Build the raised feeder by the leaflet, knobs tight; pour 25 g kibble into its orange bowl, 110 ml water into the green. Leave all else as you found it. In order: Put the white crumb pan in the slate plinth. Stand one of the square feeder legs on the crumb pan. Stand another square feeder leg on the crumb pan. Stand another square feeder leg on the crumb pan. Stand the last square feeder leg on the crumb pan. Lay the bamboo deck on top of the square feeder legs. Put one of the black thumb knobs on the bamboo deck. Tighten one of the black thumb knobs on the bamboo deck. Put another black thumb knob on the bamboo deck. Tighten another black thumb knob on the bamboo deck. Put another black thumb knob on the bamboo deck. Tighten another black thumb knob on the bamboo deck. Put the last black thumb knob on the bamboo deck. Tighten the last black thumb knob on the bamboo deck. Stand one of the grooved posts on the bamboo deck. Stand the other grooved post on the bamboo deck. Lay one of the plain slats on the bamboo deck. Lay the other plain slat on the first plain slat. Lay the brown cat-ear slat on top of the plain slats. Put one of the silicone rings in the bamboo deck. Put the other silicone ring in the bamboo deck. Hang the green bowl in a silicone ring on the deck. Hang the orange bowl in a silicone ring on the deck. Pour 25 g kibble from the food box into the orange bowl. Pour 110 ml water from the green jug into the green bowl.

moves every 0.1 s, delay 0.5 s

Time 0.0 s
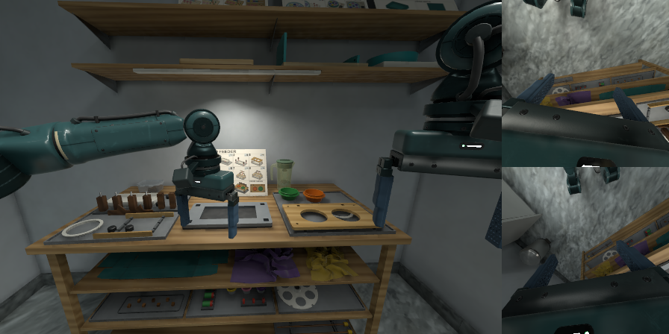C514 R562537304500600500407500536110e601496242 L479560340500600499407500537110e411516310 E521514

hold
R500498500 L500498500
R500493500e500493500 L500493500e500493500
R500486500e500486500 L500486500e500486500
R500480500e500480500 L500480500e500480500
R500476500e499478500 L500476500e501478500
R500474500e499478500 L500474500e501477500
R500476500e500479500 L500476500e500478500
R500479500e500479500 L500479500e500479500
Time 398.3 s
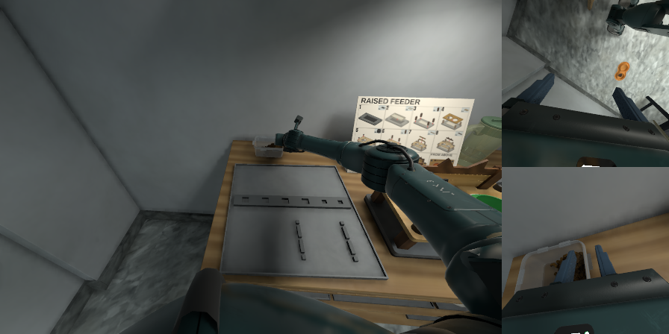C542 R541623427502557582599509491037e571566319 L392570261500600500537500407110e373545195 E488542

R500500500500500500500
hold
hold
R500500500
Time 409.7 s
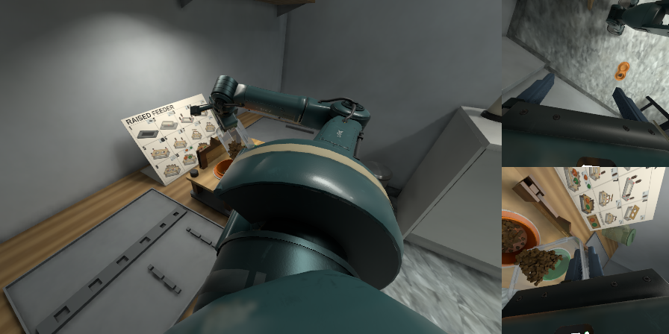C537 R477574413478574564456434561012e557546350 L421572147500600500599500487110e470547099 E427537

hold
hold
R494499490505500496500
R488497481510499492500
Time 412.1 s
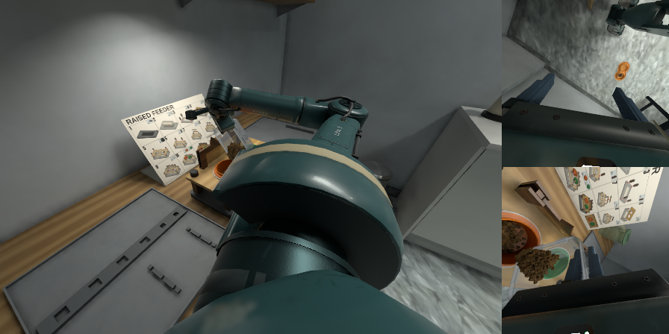C537 R474573408482569570451432554012e556545351 L421572147500600500599500487110e470547099 E427537

R510502516490500507500
R506501509494500504500
R502500503
hold
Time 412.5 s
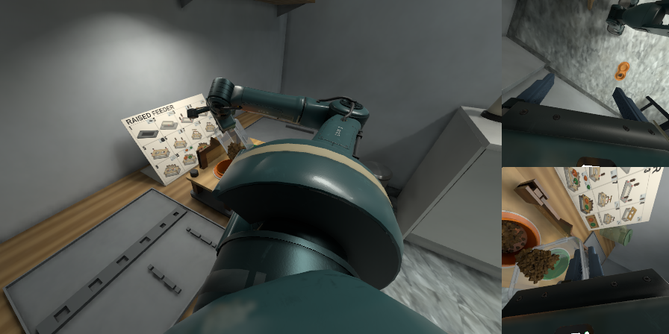C537 R475574411479572566454433558012e557546350 L421572147500600500599500487110e470547099 E427537

hold
hold
R494499490505501496500
R488497480511501492500
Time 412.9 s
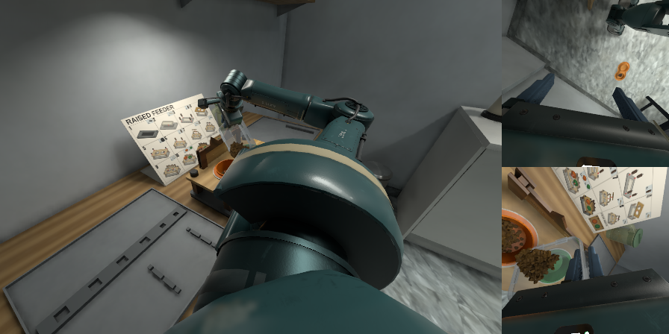C537 R478574415474576559458436564012e558546349 L421571147500600500599500487110e470547099 E427537

R484497475514500490500
R485498476514500491500
R488499481513500491500
R490500485513500491500
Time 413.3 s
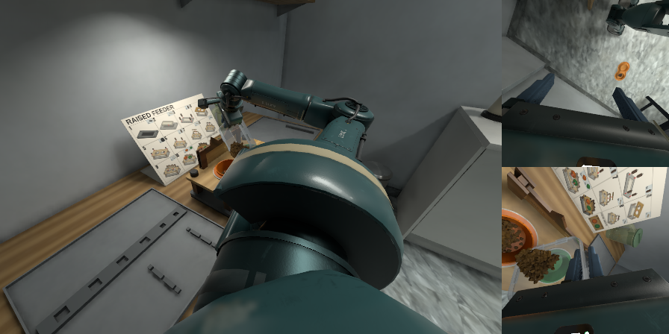C537 R477574414476575562457435563012e558546350 L421571147500600500599500487110e470547099 E427537

R490500486514499491500
R492500488512499492500
R499500498503500498500
R506500508494501504500e508503497
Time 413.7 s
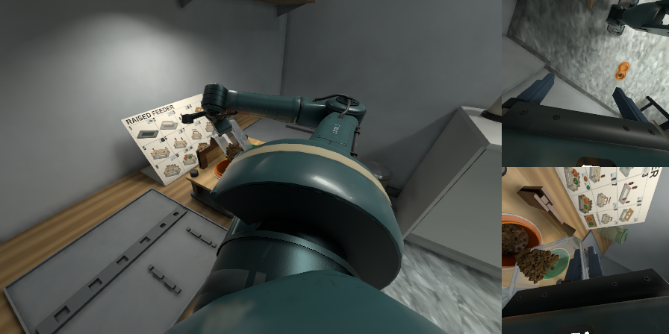C537 R471573404486563576448430549012e553544353 L421572147500600500599500487110e470547099 E427537

R510500514489501507500e515504493
R509500514488500507500e514505491
R509499514488500507500
R508499512489500507500
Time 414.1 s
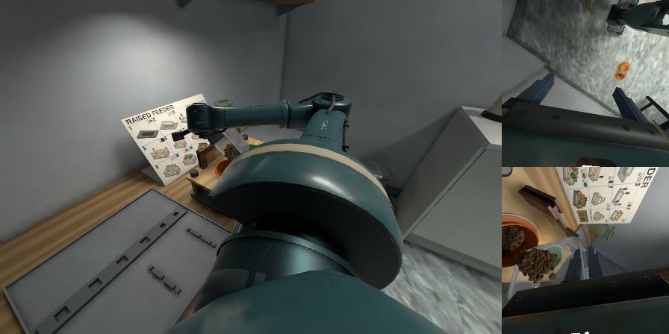C537 R468573400491553584441429539012e548543355 L421572147500600500599500487110e470547099 E427537

R505499508494500505500
R502499503498500502500
hold
hold
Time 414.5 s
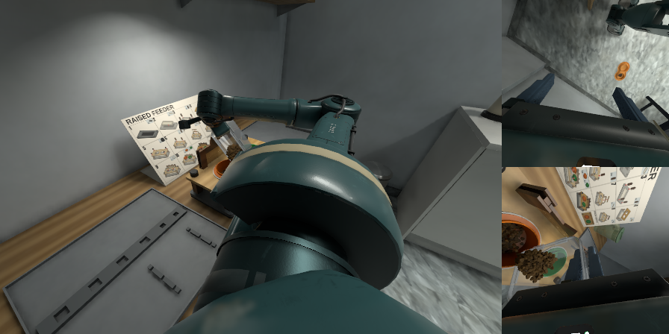C537 R472574406486565574449431551012e554545352 L421572147500600500599500487110e470547099 E427537

hold
hold
R504501507496499502500
R509502514491499505500
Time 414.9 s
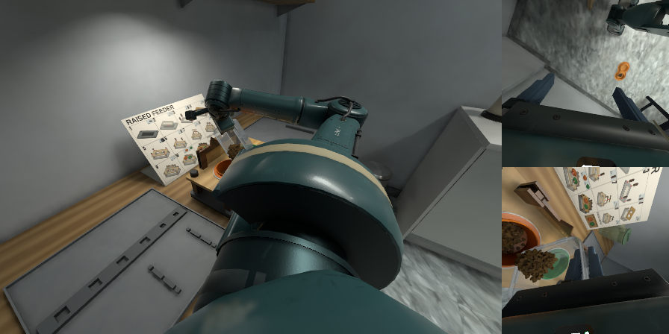C537 R473573408483569571452432555012e556545351 L421572147500600500599500487110e470547099 E427537

R512502517489500507500
R511502515490500507500
R506501509494500504500
R502500503
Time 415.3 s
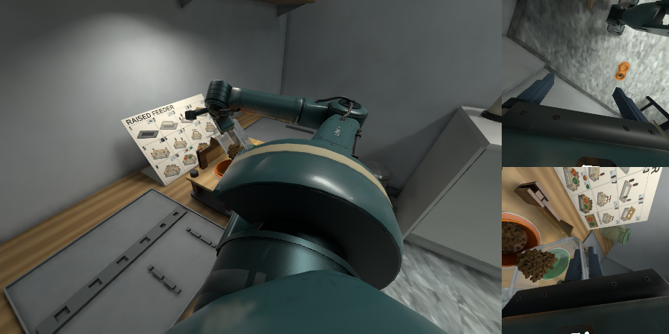C537 R474574409481570569452432556012e556545351 L421572147500600500599500487110e470547099 E427537

hold
hold
hold
hold
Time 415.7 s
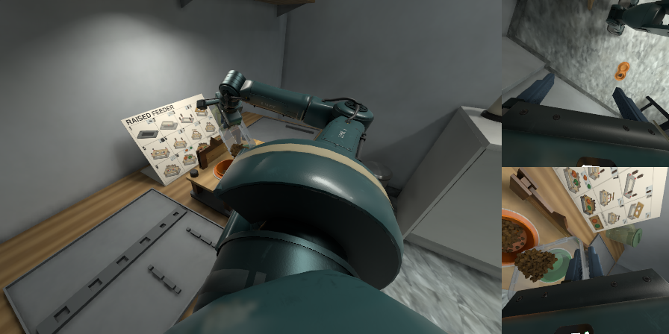C537 R478574415475577559458436565012e558546349 L421572147500600500599500487110e470547099 E427537

hold
R494499490506500496500
R487497480512500492500
R483497475515500490500
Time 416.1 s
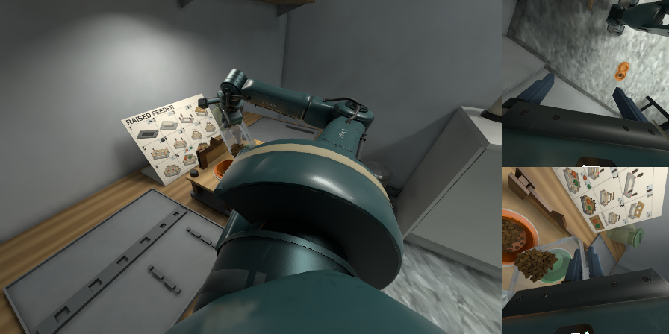C537 R478574415475577559458436565012e558546350 L421572147500600500599500487110e470547099 E427537

R484498476515500490500
R488500480514500490500
R490500484514500490500
R491500486514499491500
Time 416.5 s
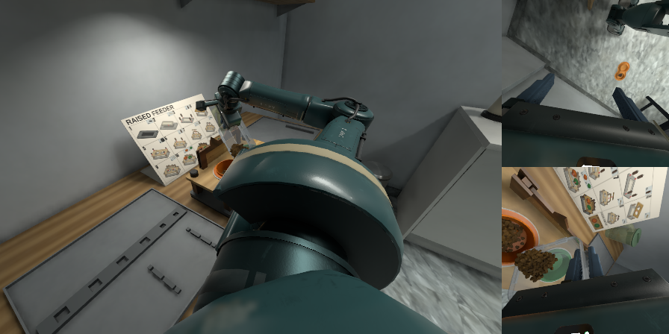C537 R475574411479573565454434559012e557545350 L421572147500600500599500487110e470547099 E427537

R492500488513499492500
R498500497504500498500
R505500508493501504500e509503497
R510499515488500508500e516504492
